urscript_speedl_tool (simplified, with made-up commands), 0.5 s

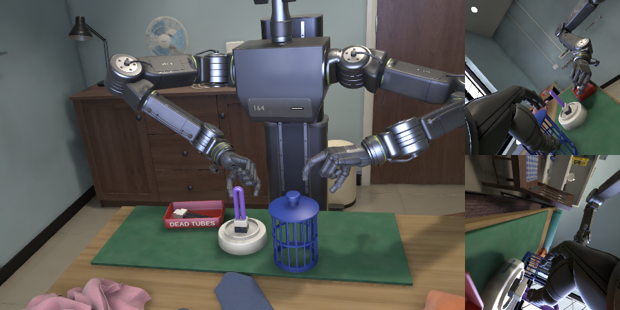R -17 485 902, -6 47 -88, 100 -1 -7, 30, tips 12 10 104, 13 68 105, 5 36 62, -9 34 55, -18 33 50. L 154 425 812, -56 83 -1, 83 56 5, 59, tips 12 -4 105, 20 -74 105, 5 -77 105, -8 -33 56, -18 -33 50. Camera 1357, -4 39 92, 100 9 0

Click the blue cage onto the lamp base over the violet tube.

right: speedl(in_tool([0.017, -0.010, -0.023, -0.17, 0.00, -0.10]), a=5)
right: rq_move(159)
right: set_thumb([0.000, 0.000, 0.000])
right: set_index([0.000, 0.000, 0.000])
right: set_middle([0.000, 0.000, 0.000])
right: set_ring([0.000, 0.000, 0.000])
right: set_little([0.000, 0.000, 0.000])
left: speedl(in_tool([-0.061, -0.155, -0.097, -0.54, -0.23, -0.64]), a=5)
left: rq_move(109)
left: set_thumb([0.000, -0.001, 0.000])
left: set_index([0.000, 0.002, 0.000])
left: set_middle([0.000, 0.003, 0.000])
left: set_ring([0.000, -0.002, 0.000])
left: set_little([0.001, 0.000, 0.001])
